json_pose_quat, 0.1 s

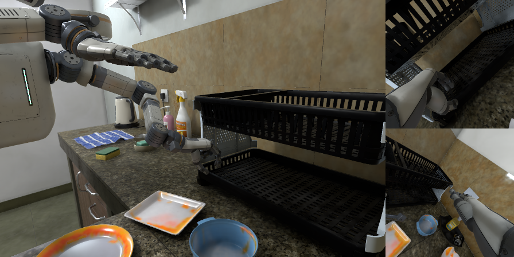R 470 155 374, 27 15 -95, 84 45 31, 28, tips 55 104 74, 26 141 100, 5 153 102, -18 145 97, -40 123 85. L 442 450 97, 19 36 -91, -42 -81 -41, 30, tips 15 -24 124, 24 -69 125, 6 -69 125, -10 -40 66, -21 -39 60. Camera 904 -139 414, -66 72 -23, 74 67 -5
{"right": {"position": [0.470, 0.155, 0.374], "rotation": [0.081, 0.506, 0.848, 0.136], "gripper": 0.028, "thumb": [0.055, 0.104, 0.074], "index": [0.026, 0.141, 0.100], "middle": [0.005, 0.153, 0.102], "ring": [-0.018, 0.145, 0.097], "little": [-0.040, 0.123, 0.085]}, "left": {"position": [0.442, 0.450, 0.097], "rotation": [0.204, -0.950, 0.233, -0.052], "gripper": 0.030, "thumb": [0.015, -0.024, 0.124], "index": [0.024, -0.069, 0.125], "middle": [0.006, -0.069, 0.125], "ring": [-0.010, -0.040, 0.066], "little": [-0.021, -0.039, 0.060]}}

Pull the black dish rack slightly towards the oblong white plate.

{"right": {"position": [0.471, 0.155, 0.375], "rotation": [0.080, 0.504, 0.849, 0.135], "thumb": [0.056, 0.104, 0.074], "index": [0.026, 0.144, 0.096], "ring": [-0.017, 0.144, 0.097]}, "left": {"position": [0.442, 0.449, 0.098], "rotation": [0.206, -0.949, 0.234, -0.053], "index": [0.024, -0.069, 0.126], "little": [-0.021, -0.039, 0.059]}}
